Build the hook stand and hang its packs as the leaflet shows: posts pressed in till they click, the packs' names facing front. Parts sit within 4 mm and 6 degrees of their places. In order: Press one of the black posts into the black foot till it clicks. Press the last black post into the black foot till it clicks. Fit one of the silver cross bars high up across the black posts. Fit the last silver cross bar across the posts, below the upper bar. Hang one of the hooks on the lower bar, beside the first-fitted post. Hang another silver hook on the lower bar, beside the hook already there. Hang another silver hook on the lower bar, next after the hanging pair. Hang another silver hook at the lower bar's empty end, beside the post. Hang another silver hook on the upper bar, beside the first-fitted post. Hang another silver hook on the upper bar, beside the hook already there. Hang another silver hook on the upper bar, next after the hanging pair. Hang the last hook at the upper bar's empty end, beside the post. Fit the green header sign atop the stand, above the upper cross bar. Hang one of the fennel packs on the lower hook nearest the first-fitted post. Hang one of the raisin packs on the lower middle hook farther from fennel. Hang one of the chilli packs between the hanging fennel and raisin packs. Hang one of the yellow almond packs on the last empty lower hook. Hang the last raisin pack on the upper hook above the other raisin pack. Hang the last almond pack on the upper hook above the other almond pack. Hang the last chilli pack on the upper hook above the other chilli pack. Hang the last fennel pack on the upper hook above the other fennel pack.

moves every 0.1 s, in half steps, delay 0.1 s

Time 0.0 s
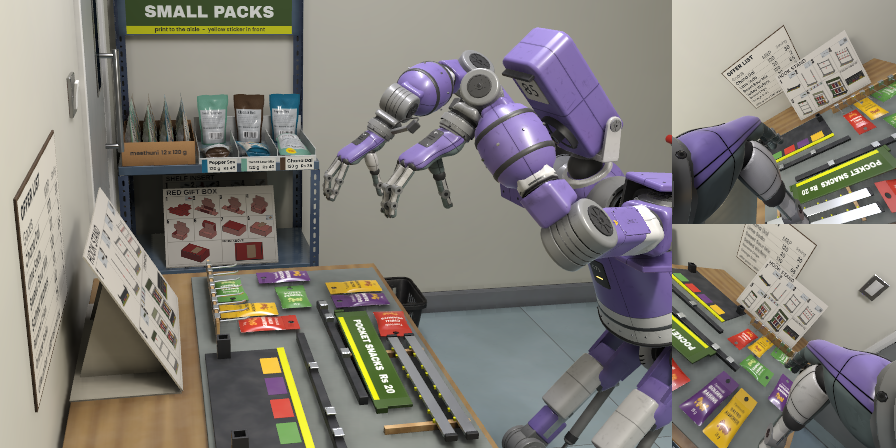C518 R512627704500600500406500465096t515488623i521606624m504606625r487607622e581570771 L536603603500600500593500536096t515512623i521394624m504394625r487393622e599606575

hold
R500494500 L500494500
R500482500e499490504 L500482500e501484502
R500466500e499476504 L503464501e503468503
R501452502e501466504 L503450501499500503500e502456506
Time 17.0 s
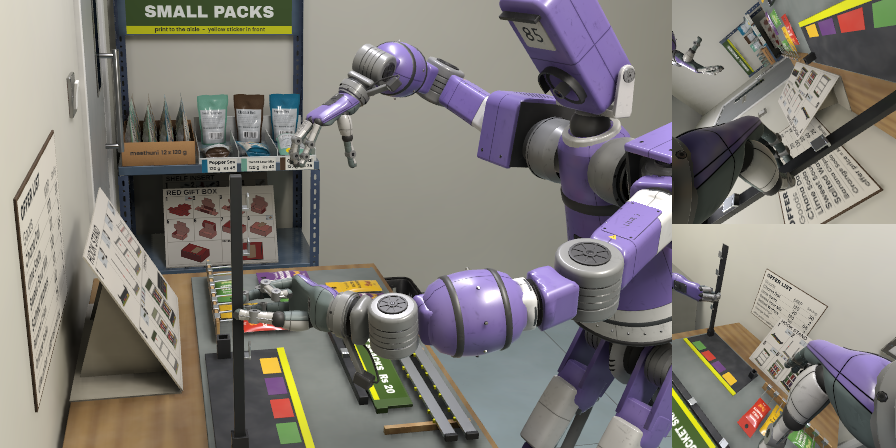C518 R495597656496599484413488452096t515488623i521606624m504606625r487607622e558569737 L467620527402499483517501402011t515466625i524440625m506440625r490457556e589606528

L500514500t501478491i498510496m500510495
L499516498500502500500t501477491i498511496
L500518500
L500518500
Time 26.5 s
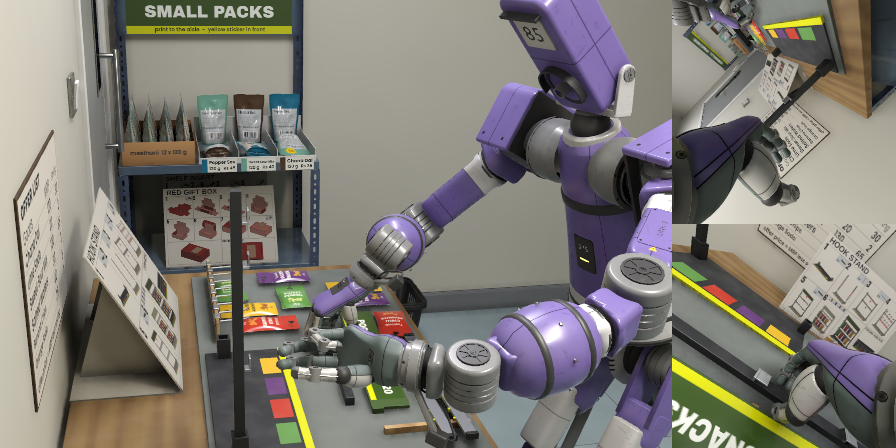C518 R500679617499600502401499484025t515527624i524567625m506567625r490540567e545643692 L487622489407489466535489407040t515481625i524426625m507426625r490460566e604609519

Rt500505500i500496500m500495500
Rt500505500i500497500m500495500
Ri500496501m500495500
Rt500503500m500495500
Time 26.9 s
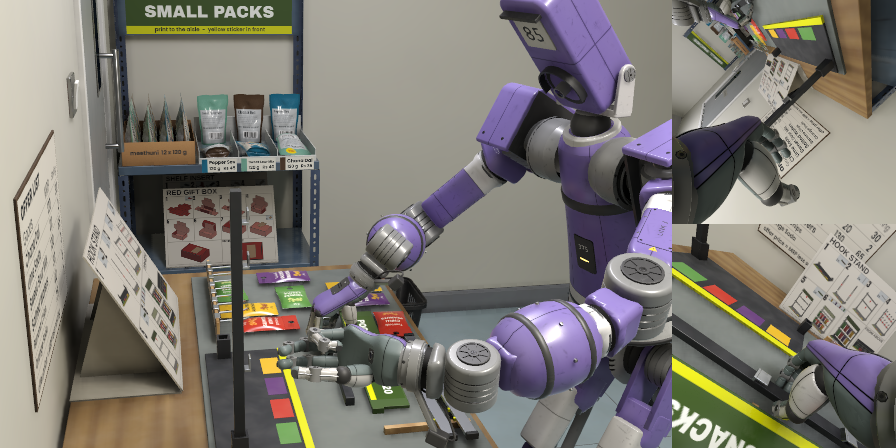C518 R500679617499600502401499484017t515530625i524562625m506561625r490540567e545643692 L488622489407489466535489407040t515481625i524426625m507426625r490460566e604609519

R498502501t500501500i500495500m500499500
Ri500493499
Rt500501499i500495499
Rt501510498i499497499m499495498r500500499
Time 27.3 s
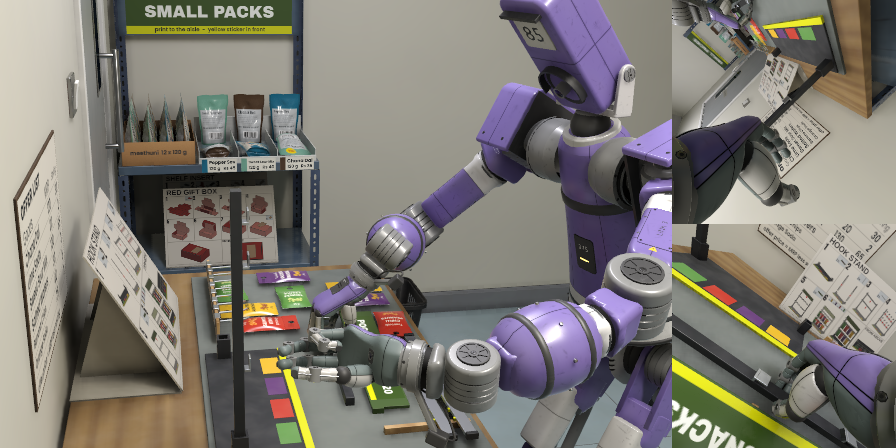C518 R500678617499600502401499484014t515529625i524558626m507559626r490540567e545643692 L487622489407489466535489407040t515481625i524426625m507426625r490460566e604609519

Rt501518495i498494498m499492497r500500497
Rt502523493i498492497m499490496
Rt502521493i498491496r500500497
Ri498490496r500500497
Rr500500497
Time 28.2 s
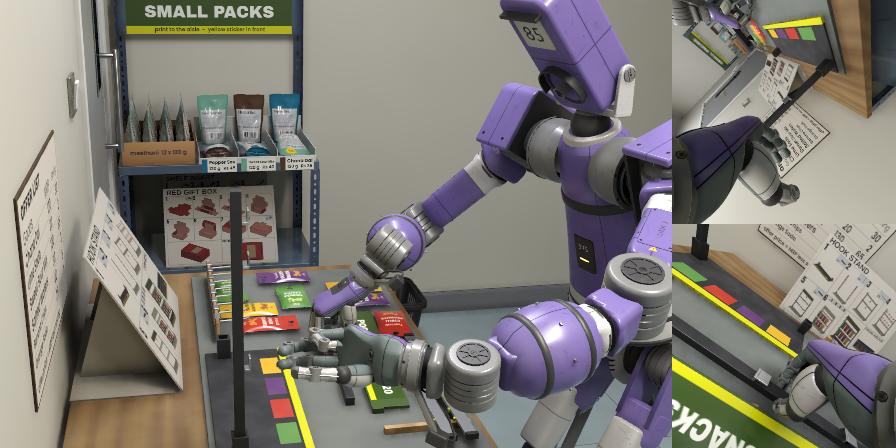C518 R500679617499600502401499484011t515532625i523557625m506557626r490540560e545643692 L488622489407489466535489407040t515481625i524426625m507426625r490460566e604609519

R498456501
R490426497505494509500m500490495r500501498
R480408492514482521500
R468412488522472532500e458460490
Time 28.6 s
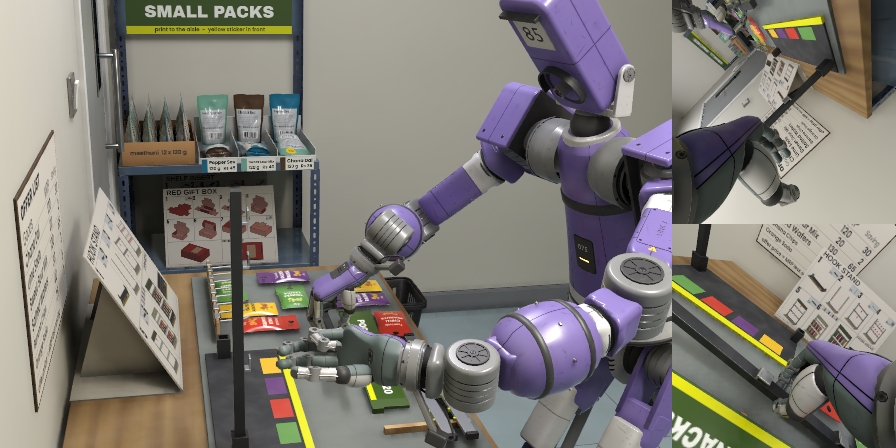C518 R498668617495600504402495481011t515532625i523557626m506557626r490542557e543641692 L487622489407489466535489407040t515481625i524426625m507426625r490460566e604609519

R459426487526466537500e462458495
R457440488527466539500e470462500
R457438488527464541500
R458440490528462543500
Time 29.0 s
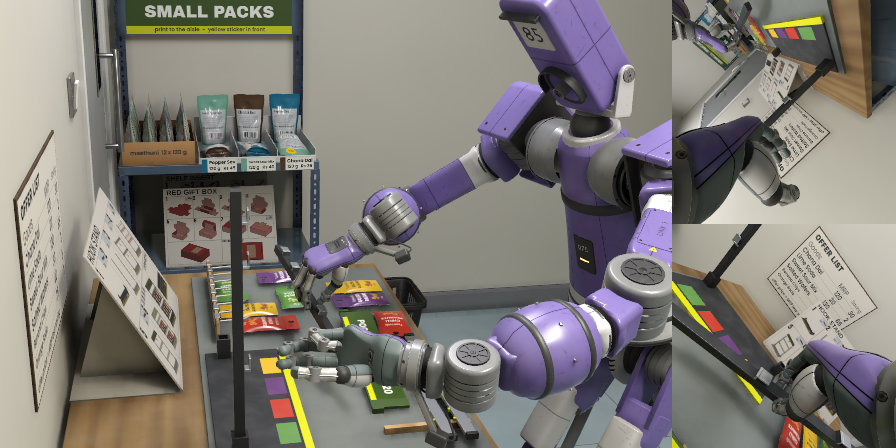C518 R489653615466592518413476456011t515532625i523557626m507557626r490542556e535633690 L487622489407489466535489407040t515481625i524426625m507426625r490460566e604609518

R455440488528462543500
R458444490527464541500
R456442490527464541500
R455442493528462543500
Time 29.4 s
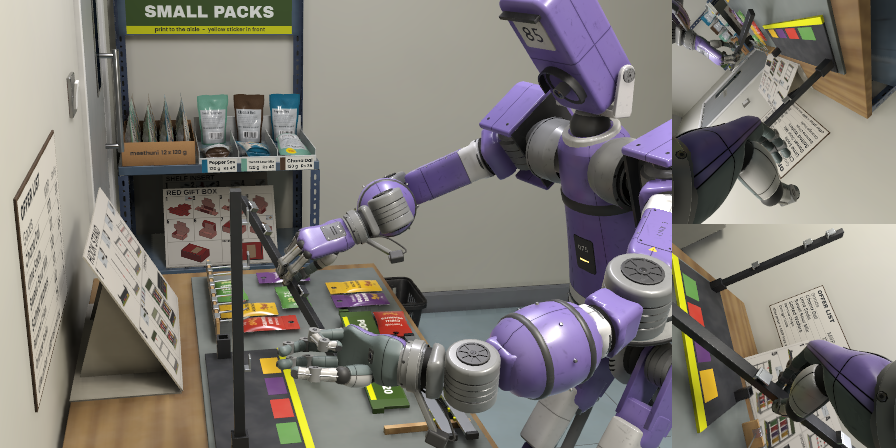C518 R479640613435572522438466429011t515532625i523557626m507557626r490542556e531626693 L487622489407489466535489407040t515481625i524426625m507426625r490460566e604609519

R455444493527462541500
R455444493527462541500
R455444493527464539500t500520493r500501499e494456532
R453444493527462541500e495454534
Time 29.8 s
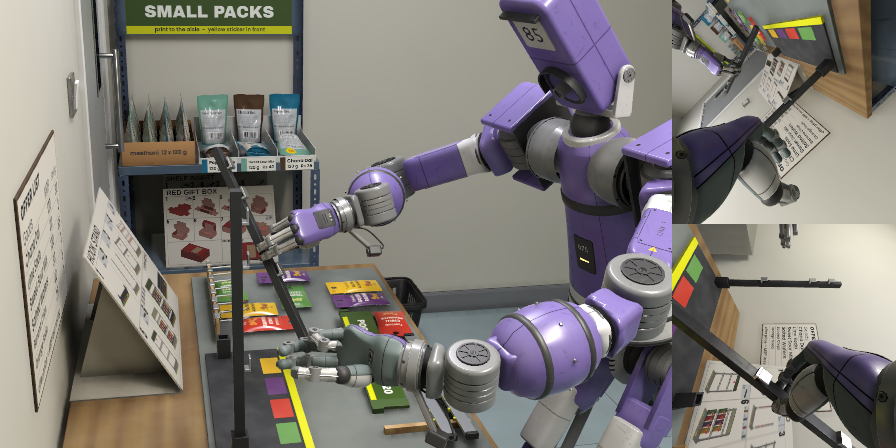C518 R468627611412545514470469410011t515532625i523557626m507557626r490542556e530618700 L487622489407489466535489407040t515481625i524426625m507426625r490460566e604609519

R451444494528462543500
R452446496527462541500
R450442497527462541500
R454466497524466538500
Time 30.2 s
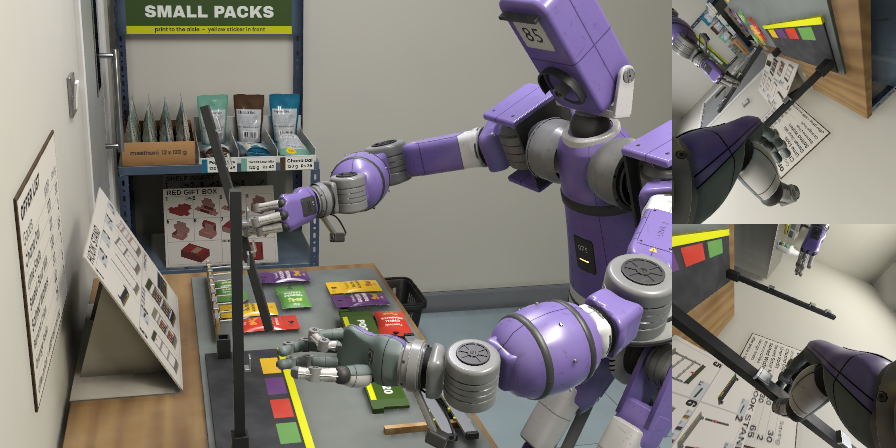C518 R458614609401516495503485401011t515532625i523557626m507557626r490543555e529610705 L487622489407489466535489407040t515481625i524426625m507426625r490460566e604609518

R459500498522472532500
R474530499516480520500
R489542500
R500534500
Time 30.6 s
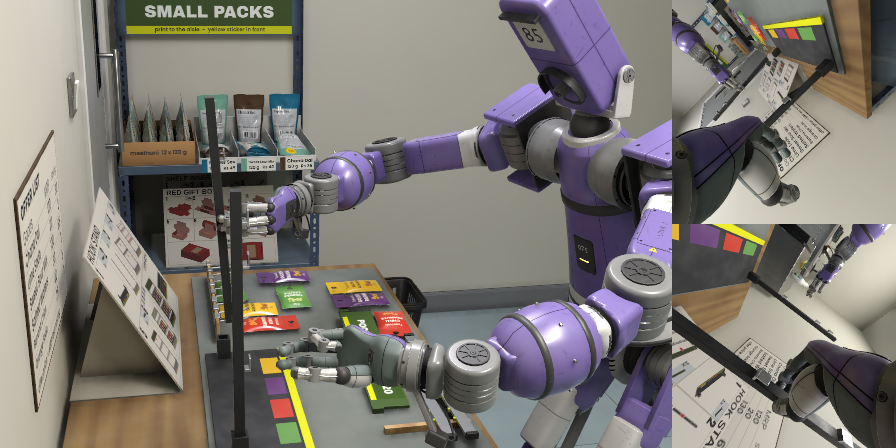C518 R451615608403499478522501403011t515532625i523557626m507557626r490543555e529608707 L487622489407489466535489407040t515481625i524426625m507426625r490460566e604609518

hold
R500500500
hold
hold
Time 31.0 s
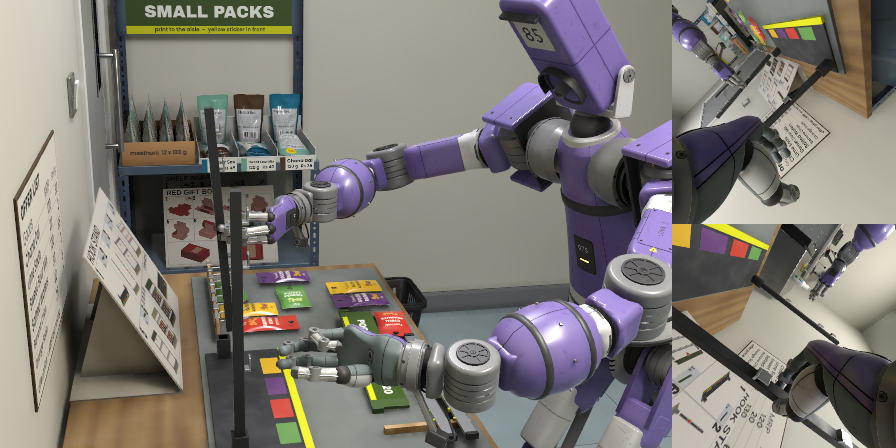C518 R451618608403499478522501403011t515532625i523557626m507557626r490543555e530612706 L487622489407489466535489407040t515481625i524426625m507426625r490460566e604609518

hold
hold
Ri499491497
hold
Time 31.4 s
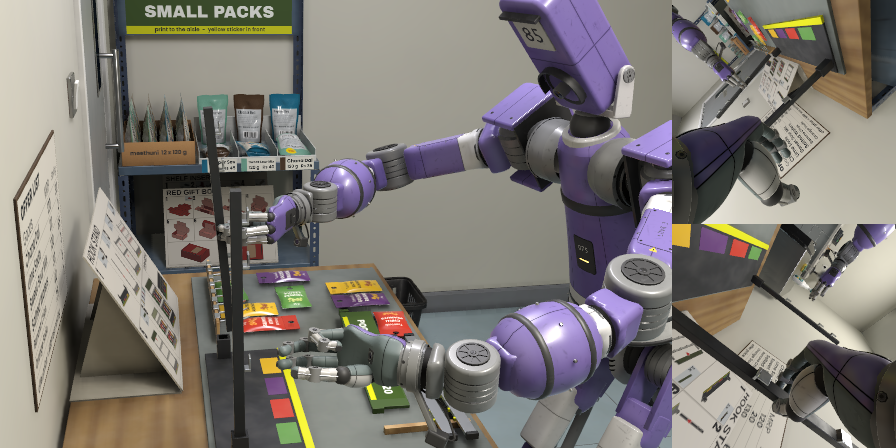C518 R451618608402499478522501402011t515532625i523557626m507557626r490543555e530612706 L487622489407489466535489407040t515481625i524426625m507426625r490460566e604609518

hold
hold
Rt500518494i499492497
Rt500517495m499491496
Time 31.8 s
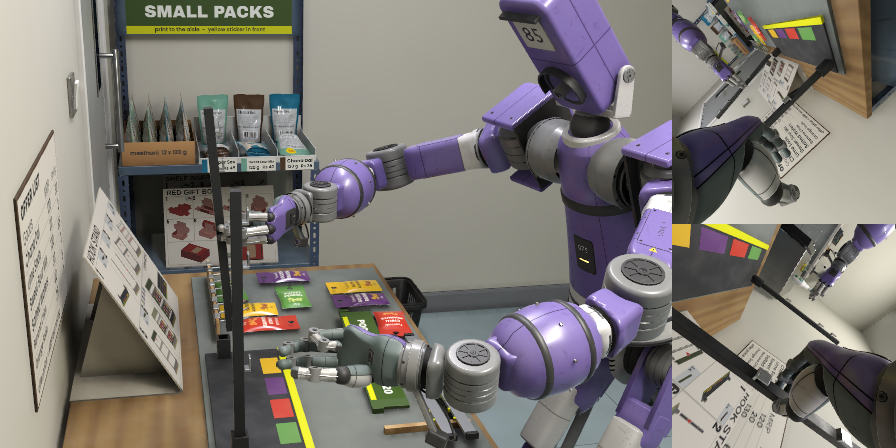C518 R451618608402499478522501402011t515532625i524557626m507557626r490543555e530612706 L487622489407489466535489407040t515481625i524426625m507426625r490460566e604609518

Rt500516495i499493498
R500500500
Ri498494498
hold
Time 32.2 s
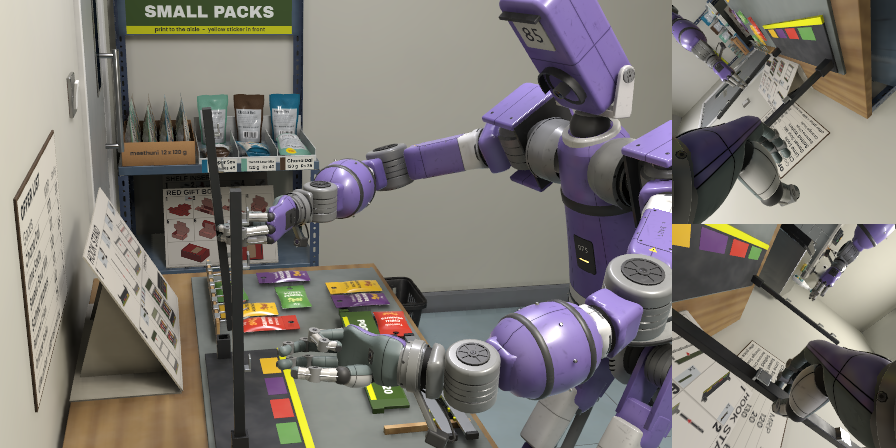C518 R451618608402499478522501402011t515531625i525557626m507557626r490543555e530612706 L487622489407489466535489407040t515481625i524426625m507426625r490460566e604609518

Rt500516495
hold
hold
hold
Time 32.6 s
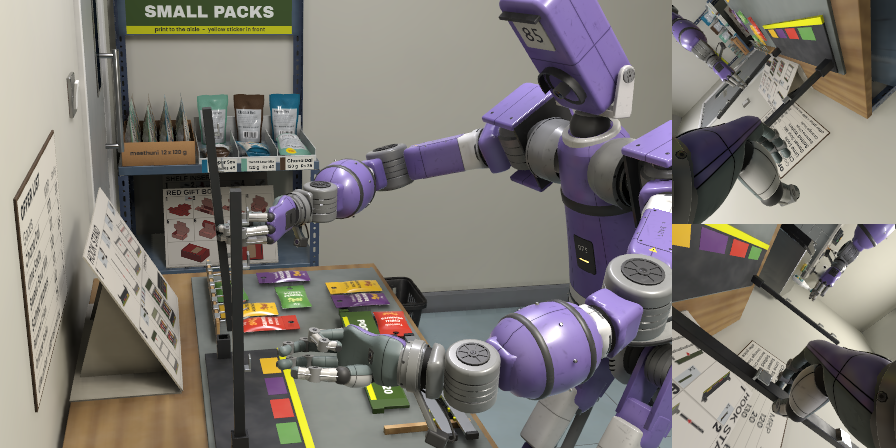C518 R451618608402499478522501402011t515531625i524558626m507557626r490543555e530612706 L487622489407489466535489407040t515481625i524426625m507426625r490460566e604609518

hold
hold
hold
hold
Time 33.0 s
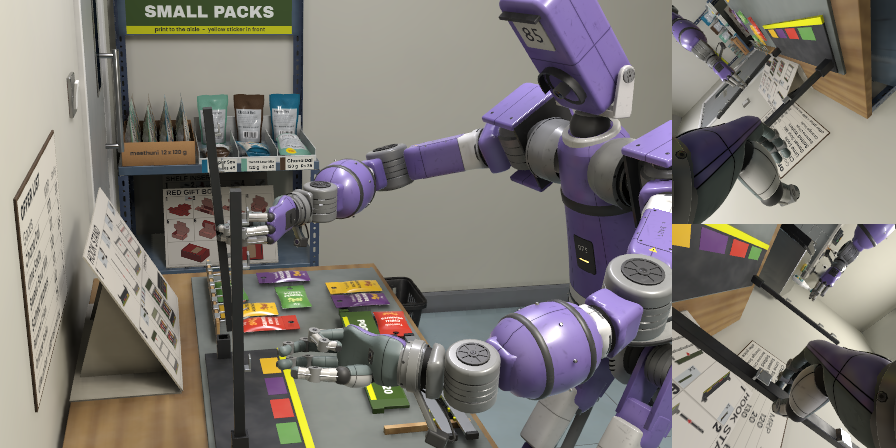C518 R451618608402499478522501402011t515531625i524558626m507557626r490543555e530612706 L487622489407489466535489407040t515481625i524426625m507426625r490460566e604609518

hold
hold
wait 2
R500500500499500503500
R500500500498500505500
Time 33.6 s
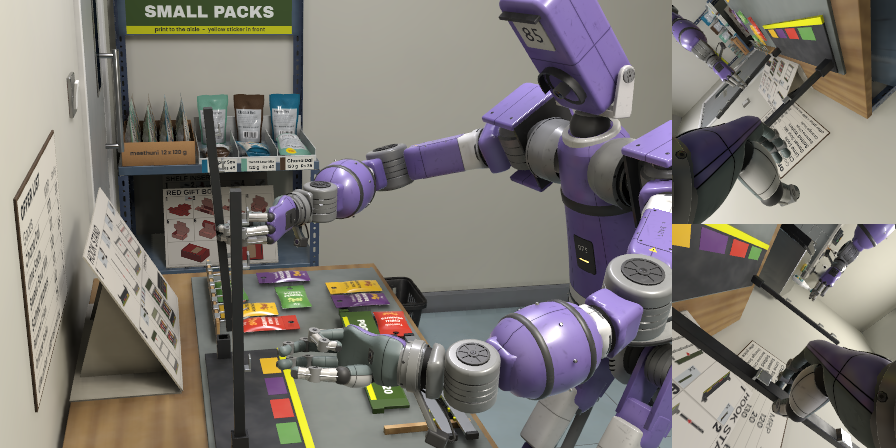C518 R451618608402499478522501402011t515531625i524558626m507557626r490543555e530612706 L487622489407489466535489407040t515481625i524426625m507426625r490460566e604609518

R501502502498500507500
R501502502499498509500
R501502502498498507500
R500502500498500505500
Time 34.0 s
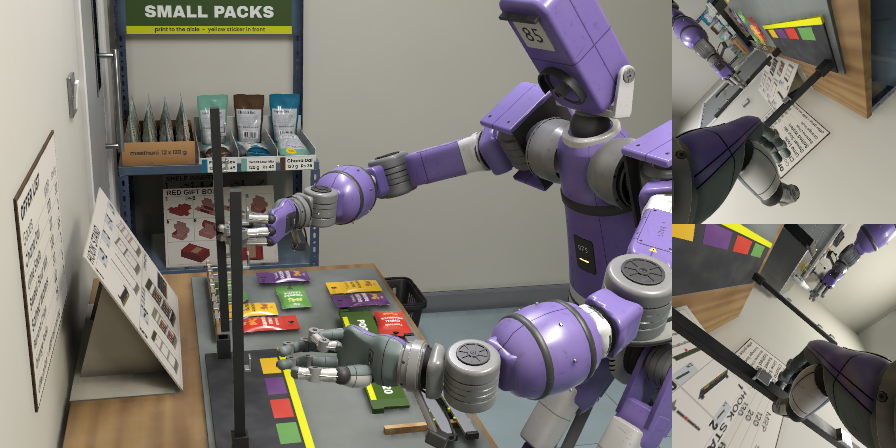C518 R451618608403493477523501403011t515531625i524558626m507557626r490543555e532616706 L487622489407489466535489407040t515481625i524426625m507426625r490460566e604609518

R500500500
hold
hold
hold
Rt500515496
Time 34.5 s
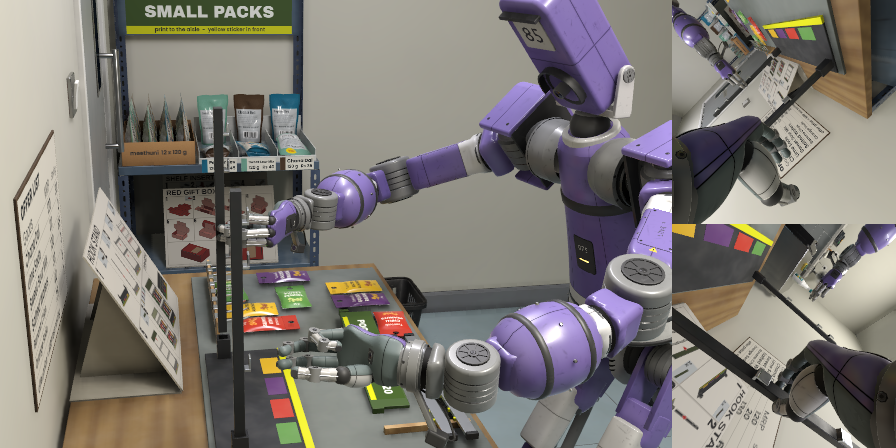C518 R451618608403492477523500403011t515531625i524558626m507557626r490543555e533619705 L487622489407489466535489407040t515481625i524426625m507426625r490460566e604609518

hold
hold
R503500501
R503504501
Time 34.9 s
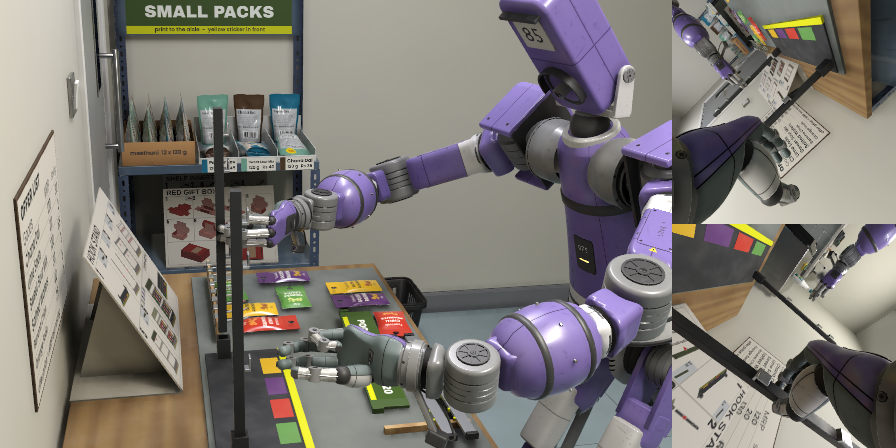C518 R451618608403492477523500403011t515531625i524557626m507557626r490543555e533619705 L487622489407489466535489407040t515481625i524426625m507426625r490460566e604609518

R503506501
R500508500
R500510500
R500512500
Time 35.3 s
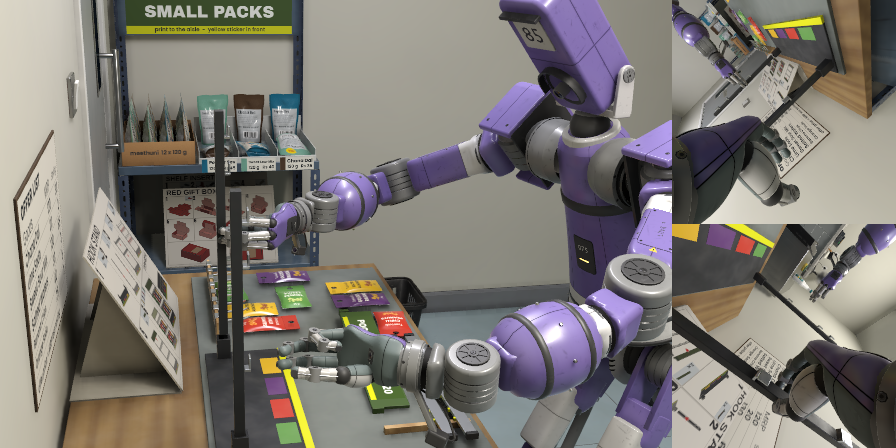C518 R451620609403492477523500403011t515531625i524557626m507557626r490543555e533620705 L487622489407489466535489407040t515481625i524426625m507426625r490460566e604609518

R502510499
R500508500
R500510500
R501510502
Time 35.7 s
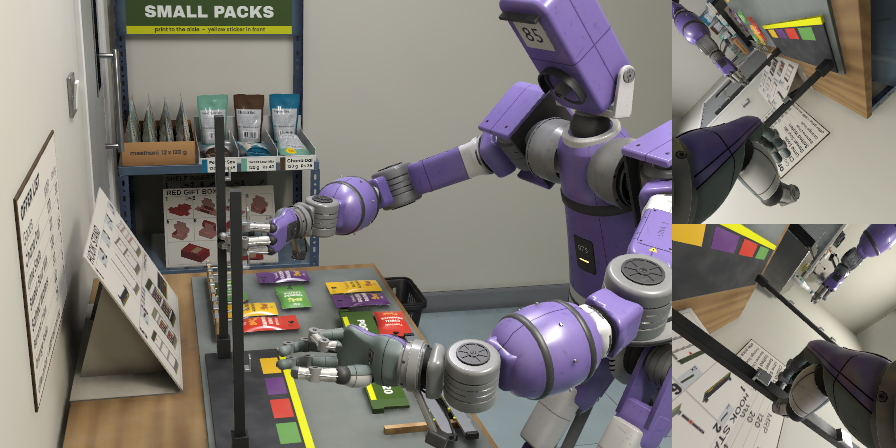C518 R451622608403492477523500403011t515531625i524557626m507557626r490543555e534622704 L487622489407489466535489407040t515481625i524426625m507426625r490460566e604609518

R500510500
R500510500
R500508500
hold
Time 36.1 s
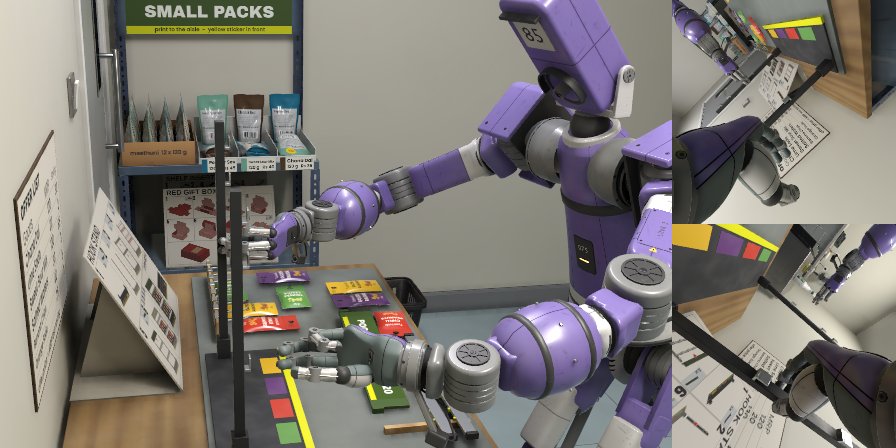C518 R451624609403492477523500403011t515531625i524557626m506557626r490543555e535625704 L487622489407489466535489407040t515481625i524426625m507426625r490460566e604609518

hold
R500504500t501518494i499492497m499490495r500500501
R500510500t502524491i498489496m499487493
R500516500t502525491
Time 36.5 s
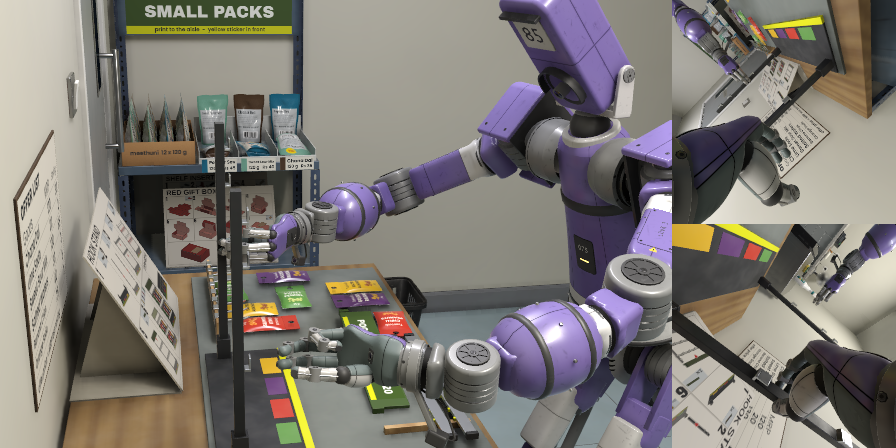C518 R451625609403492477523500403011t515531625i524557626m506557626r490543556e535625704 L487622489407489466535489407040t515481625i524426625m507426625r490460566e604609518

R500516500
R500518500
R500518500
R500516500
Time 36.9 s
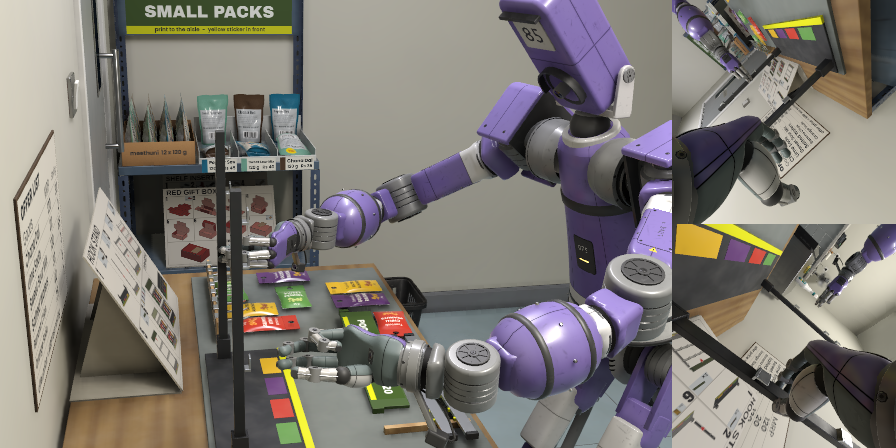C518 R451629609403492477523500403010t515532625i524557626m507557625r490543556e537629702 L487622489407489466535489407040t515481625i524426625m507426625r490460566e604609518

R500514500
R500512500
R500512500
R500512500
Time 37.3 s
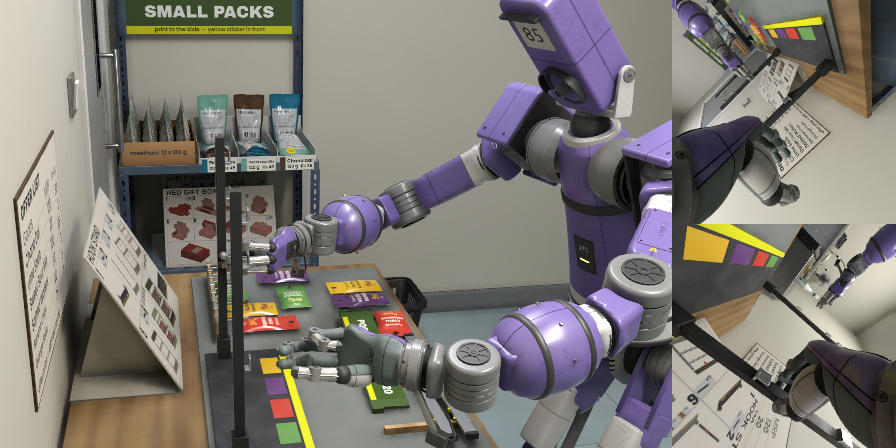C518 R451631609403491477523500403010t514532625i524557626m507557625r490543556e539632701 L488622489407489466535489407040t515481625i524426625m507426625r490460566e604609518

hold
hold
R502504499t502519494i499492497m499490495
R507502502t501506498i500497499m500496498
R532504508t500499500i500501500m500501500
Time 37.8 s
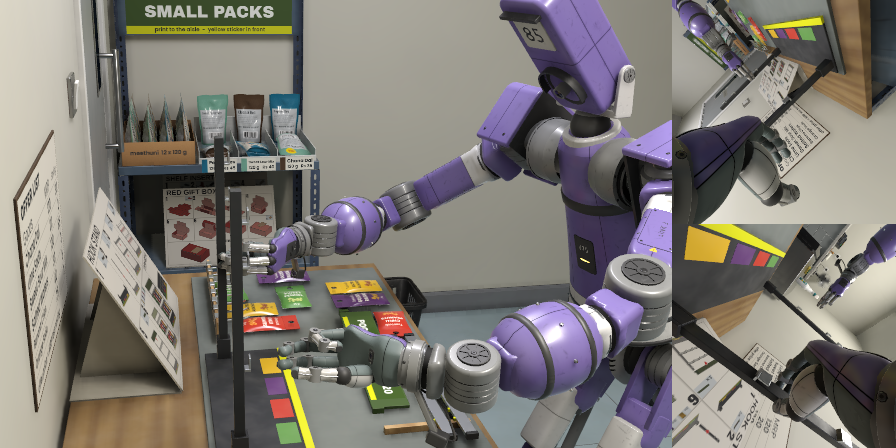C518 R451631608403491477523500403010t514532625i524557626m507557625r490543556e539632701 L488622489407489466535489407040t515481625i524426625m507426625r490460566e604609518

R565512511499500496500i499501500m500501500
R592522503491506482500t500499500i499502500m500502500
R598532488482512466500t500495500i500507500m500507500r500499504
R587542471474516452500t500490500i500512500m500512500r500498506e511514496
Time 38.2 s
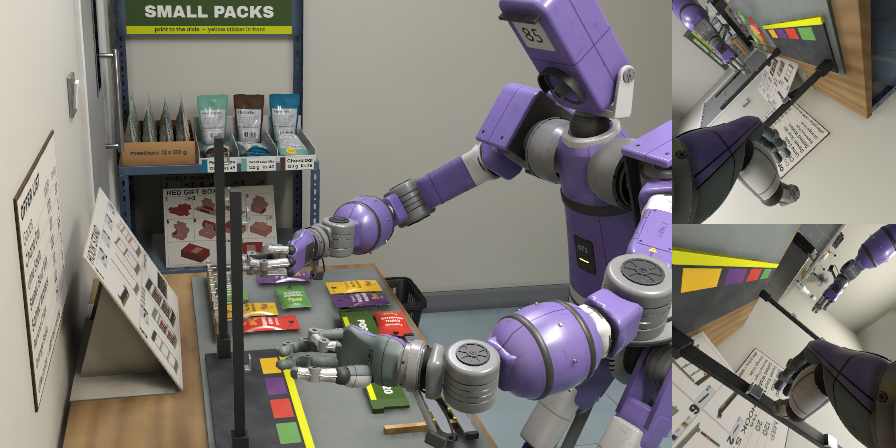C518 R462634610402496479521497402013t514531625i523559626m507559626r490543556e542632707 L487622489407489466535489407040t515481625i524426625m507426625r490460566e604609518

R573546461472520444500t501489500i500514500m499514500r500497507
R572546457468524441500t501493500r500499505
R574546458468526441500r500499504
R577540460469528443500r500500502
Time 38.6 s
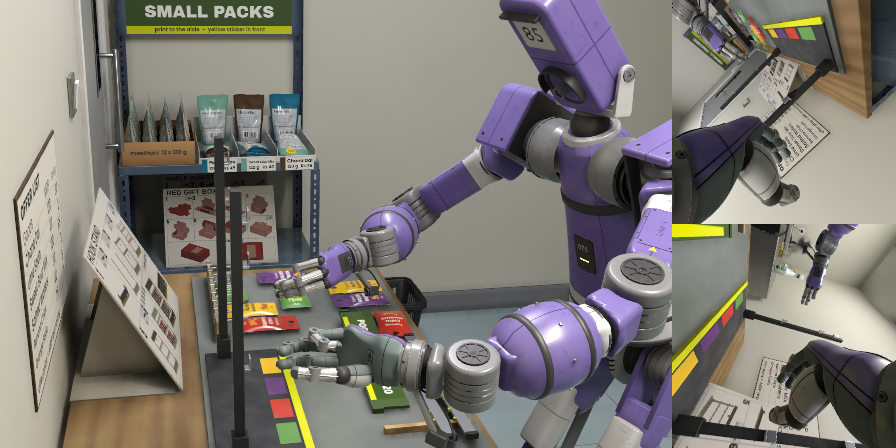C518 R479644603405530490501472404038t515520625i523573626m506573626r490540564e545638703 L487622489407489466535489407040t515481625i524426625m507426625r490460566e604609519

R578538462472528444500
R581538465472530444500
R580534469474534446500e548552421
R587530469476538445500e556548414
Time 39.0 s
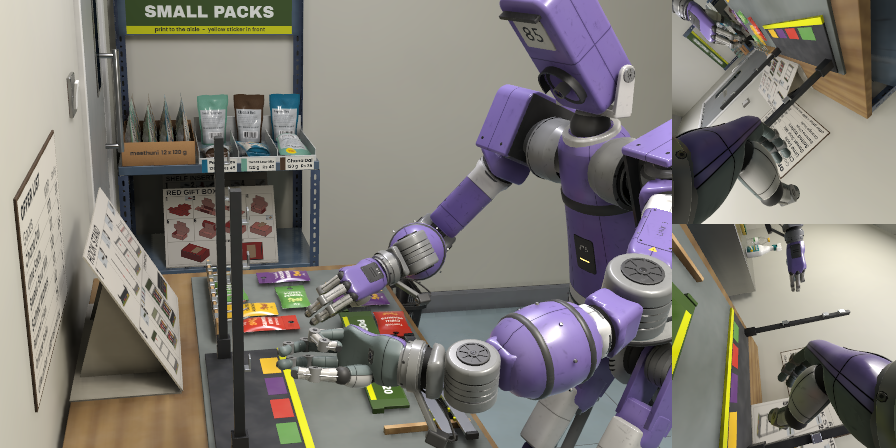C518 R496654595423564497467458415040t515519625i523575626m506575626r490540566e553651689 L487622489407489466535489407040t515481625i524426625m507426625r490460566e604609519

R590524472477540447500e563544409
R595520474479542446500e556530412
R599518479481544447500e546520415
R602506483484546450500e555514410
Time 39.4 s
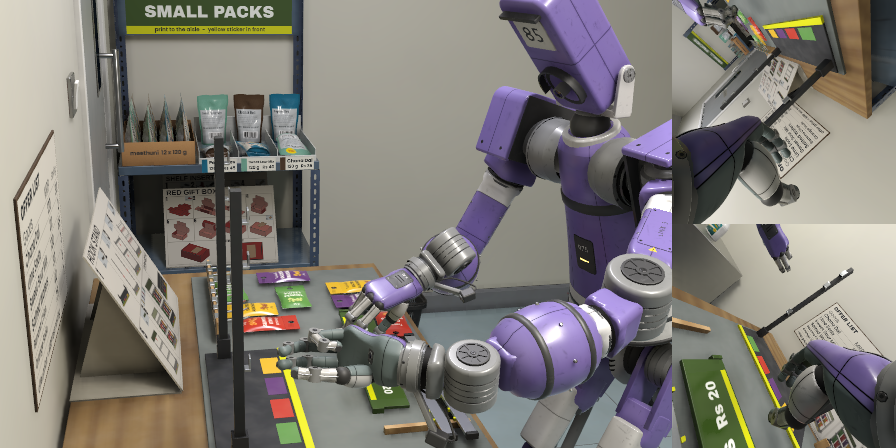C518 R516661589454589501431465437040t515519625i523575626m506575626r490540566e565660671 L487622489407489466535489407040t515481625i524426625m507426625r490460566e604609519

R602506489489548451500e566510411
R599510492492546454500e547500430
R592522495496542459500e532496452
R557538499499526475500e509500488
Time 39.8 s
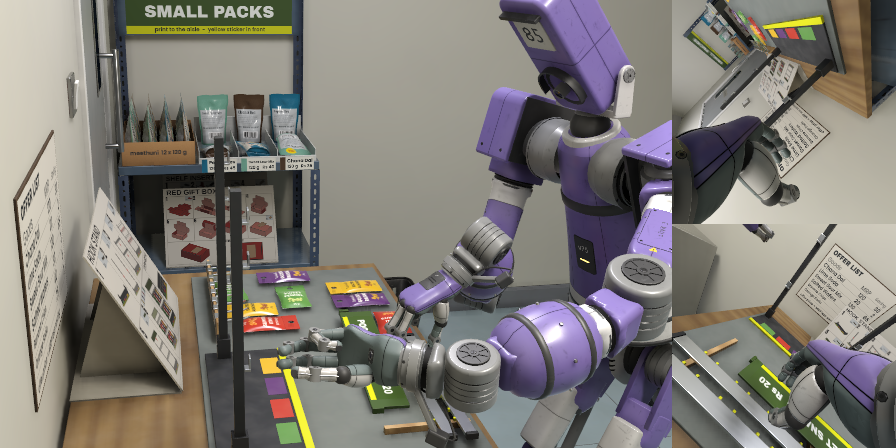C518 R539663586489599500406489468040t515519625i523575626m506575626r490540566e576662654 L488622489407489466535489407040t515481625i524426625m507426625r490460566e604609518

R523548500500512489500e499504515
R504538501
hold
hold
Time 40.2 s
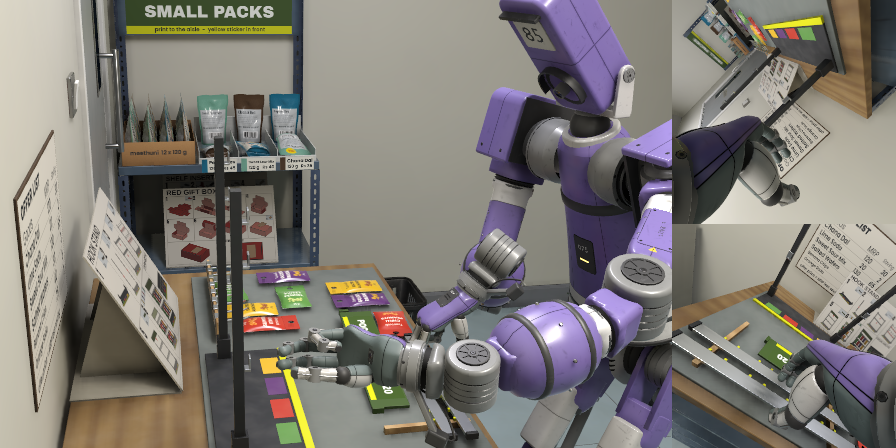C518 R547671586500600500402500481040t515519625i523575626m506575626r490540566e578662654 L487622489407489466535489407040t515481625i524426625m507426625r490460566e604609518

hold
hold
R501510504498500513500t500504500i500496500m500496500
R504520505494498525500t500507500i500494500m500494500
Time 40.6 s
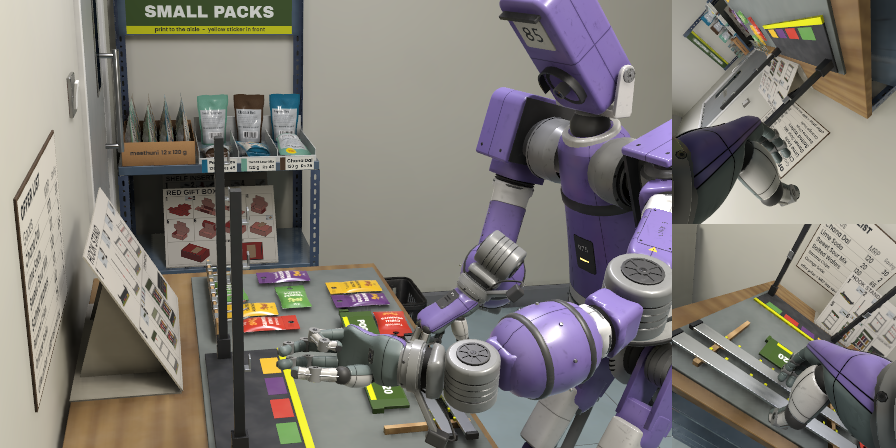C518 R547671586499600500402499480040t515519625i523574626m506574626r490540566e578662654 L487622489407489466535489407040t515481625i524426625m507426625r490460566e604609518

R505526502495498521500i500494500
R504524501497498510500t500503499i500498499m500498499
Rt500510497i500494498m500495498r500500499
R500506500t500504499i500497499m500498499r500500501
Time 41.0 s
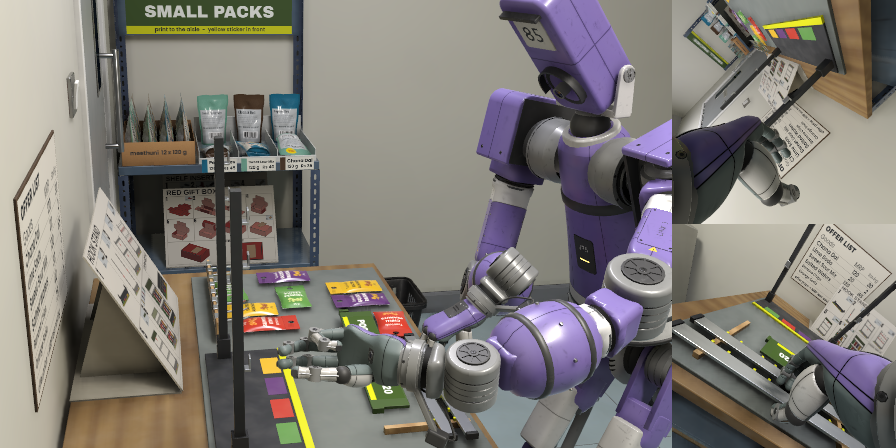C518 R547676586487599498403487479027t515526624i523568625m506569625r490540566e579664661 L487622489407489466535489407040t515481625i524426625m507426625r490460566e604609519

R500500500t501510498i500494499m500495499r500500499
Rt501514496i499492499m500493498r500500497
Rt501515495i499492498m500492497r500500497
R500500500t499492502i500503501m500503502r500500502
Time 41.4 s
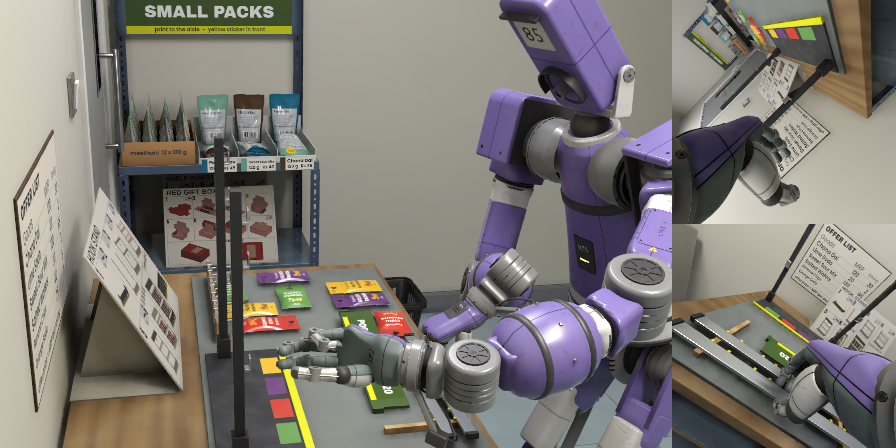C518 R547676586487599497403487479015t516534623i523564625m506564624r490540564e579664661 L487622489407489466535489407040t515481625i524426625m507426625r490460566e604609519

Rt499490502i501504501m500505502
Rt499489502i501505501
R500498500t500496501i500502501
R500492500t500501500i500499500m501500500
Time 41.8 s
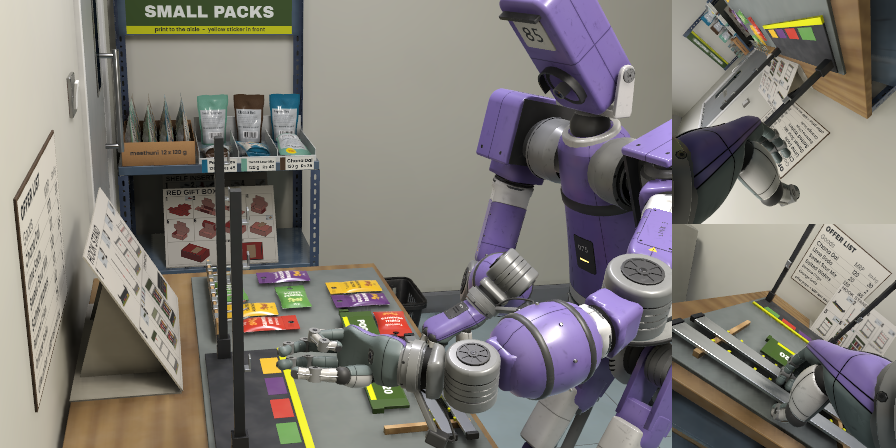C518 R547676586487599497403487479028t514525625i524568626m506567625r490540566e579664661 L487622489407489466535489407040t515481625i524426625m507426625r490460566e604609519

R496496499m500499500
R493502498
R496506499
hold
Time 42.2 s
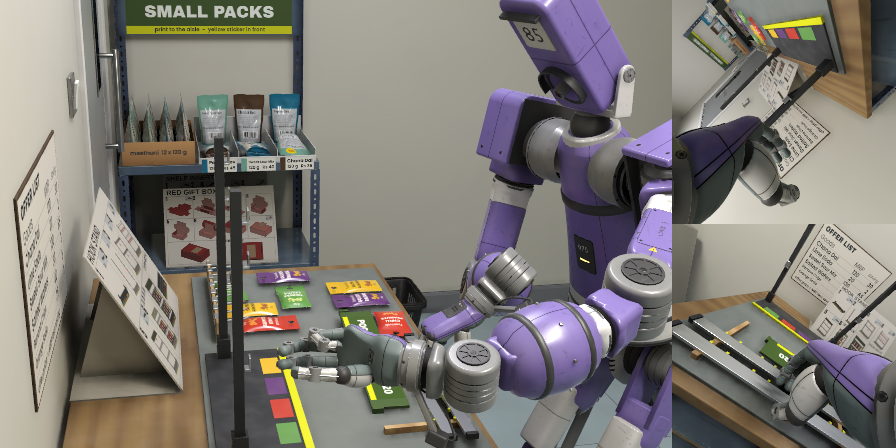C518 R547676586487599497403487479025t515527624i524566626m506566625r490540566e579664661 L487622489407489466535489407040t515481625i524426625m507426625r490460566e604609519

R500504500
hold
Ri500501500
Rm500502501
R498502501500502500500
hold
R500502500500500500500
R500502500
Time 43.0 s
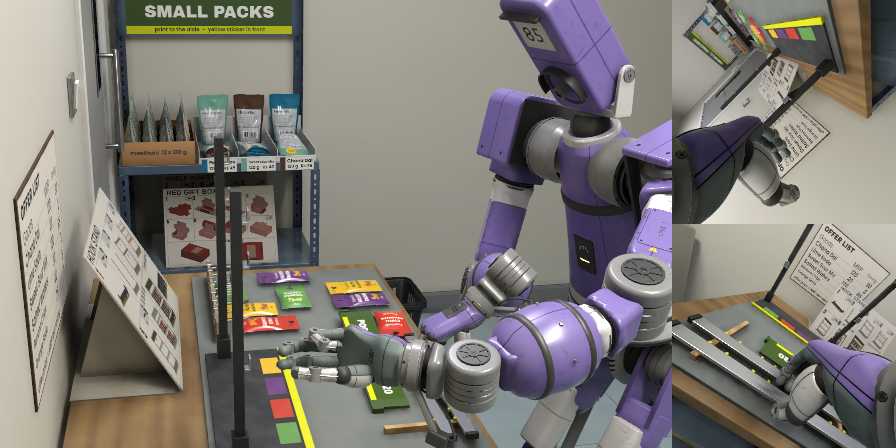C518 R547676586486599497403486480025t515527624i524567625m506566625r490540566e579664661 L488622489407489466535489407040t515481625i524426625m507426625r490460566e604609519

R500500500
R500498500m501502501
hold
R502500499
R502502499
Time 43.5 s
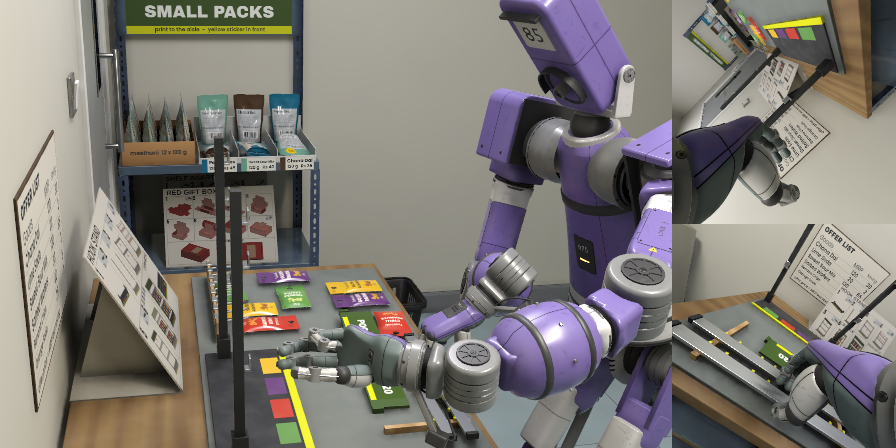C518 R547676586487599497403486480025t515527624i524567625m507567626r490540566e579664661 L487622489407489466535489407040t515481625i524426625m507426625r490460566e604609519

R502504499m500501500
hold
hold
Rm499500500
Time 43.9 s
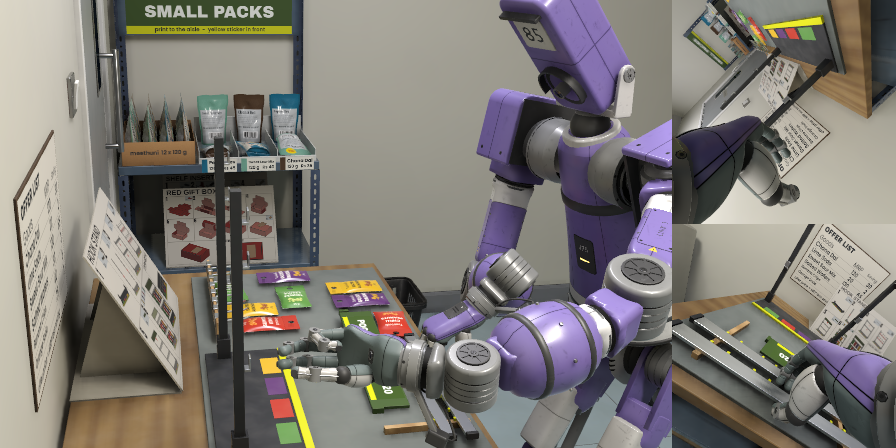C518 R547676586487599497403486480025t515527624i524567625m506567625r490540566e579664661 L487622489407489466535489407040t515481625i524426625m507426625r490460566e604609519

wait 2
R503502503
R508502504
R510504503
R508506499
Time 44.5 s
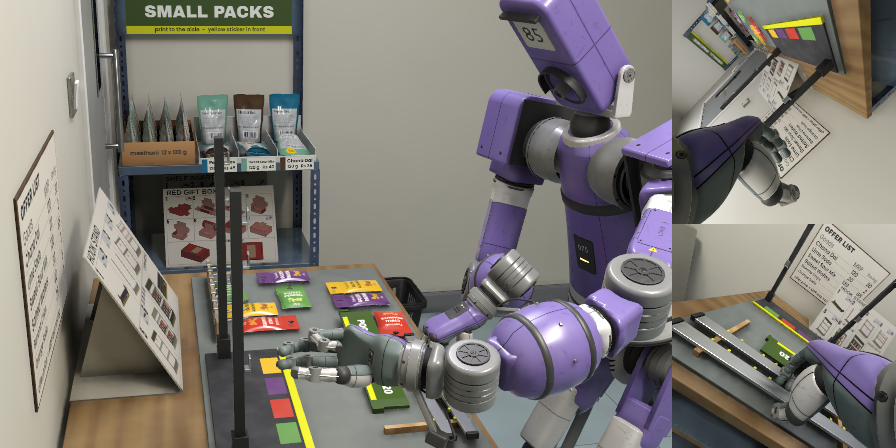C518 R548676586487599497403486480026t515527624i524567626m506567626r490540566e580664661 L487622489407489466535489407040t515481625i524426625m507426625r490460566e604609518

R504506501m500499500
hold
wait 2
Rt500505500i500494500m500494500
hold
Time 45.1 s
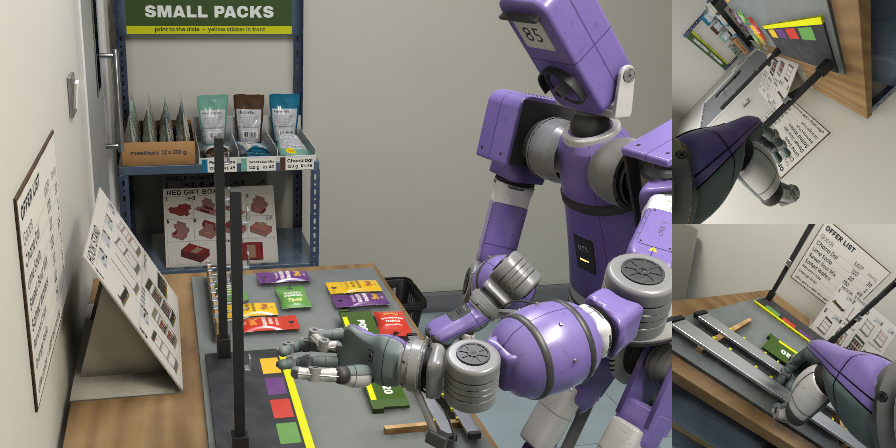C518 R549677586487599497403486480025t515527624i524567626m506567626r490540566e581664662 L487622489407489466535489407040t515481625i524426625m507426625r490460566e604609519

Rt500505500i500494500m500499500
Rt500501500i500498500m500499500
Rt501507498i499496499m500496498r500500499
Rt501513496i498493498m500492497r500500497
Rt502518494i498491496m500491496
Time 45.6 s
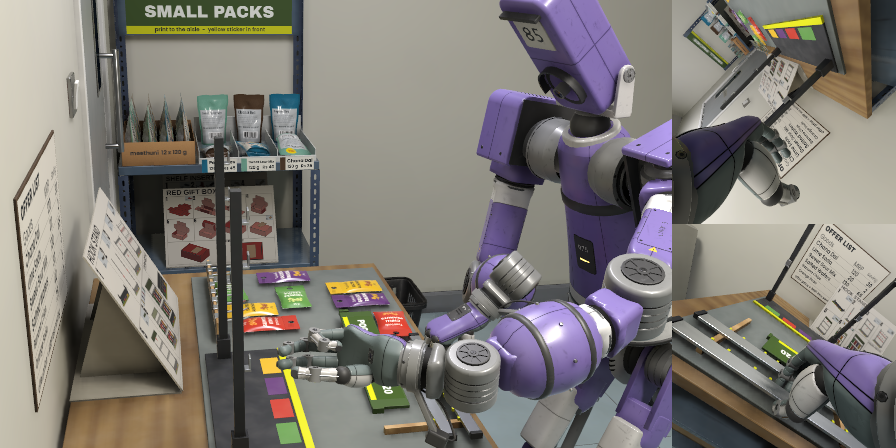C518 R549677586487599497403486480017t515531624i524563626m506563626r490540566e581664662 L487622489407489466535489407040t515481625i524426625m507426625r490460566e604609519

Rr500500497
Ri499491497m500491497r500500497
hold
Rr500500497
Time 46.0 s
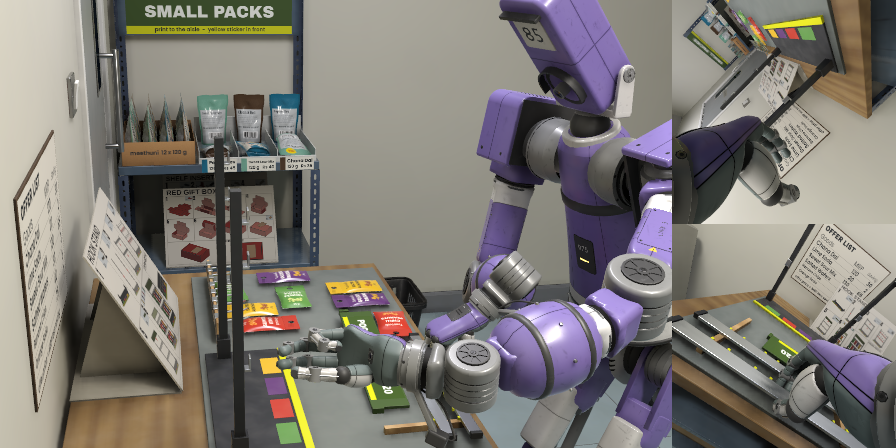C518 R549677586487599497403486480015t515532624i524562625m507562625r490540562e581664662 L487622489407489466535489407040t515481625i524426625m507426625r490460566e604609519

hold
Rr500501497
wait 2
R499476498r500501498e488496490
R495450498498498501500
